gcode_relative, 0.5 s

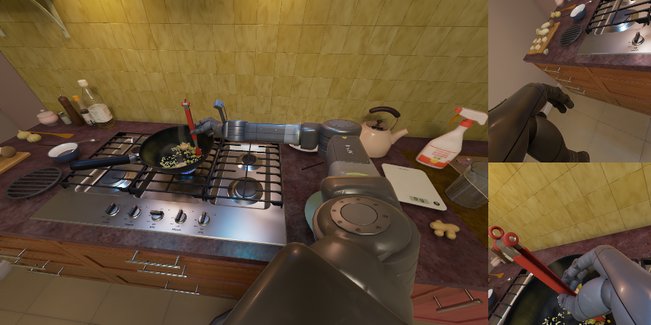R 626 -363 188, 67 64 -37, 67 -74 -5, 6, tips 15 35 124, 23 56 125, 6 57 124, -10 43 56, -22 42 51. L 383 292 224, 0 0 -100, -100 0 0, 68, tips 15 -5 125, 24 -88 125, 7 -89 126, -10 -41 66, -22 -39 59. Base. Head -46 42. Camera 50 -61 569, 52 -53 -67, -72 -70 0

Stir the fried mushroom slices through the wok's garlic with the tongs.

T1 G91 G1 X-27.3 Y78.2 Z-0.1 A0.0 B0.0 C0.0 S0.0
T2 G91 G1 X-0.6 Y0.7 Z0.0 A0.0 B0.0 C0.0 S68.2
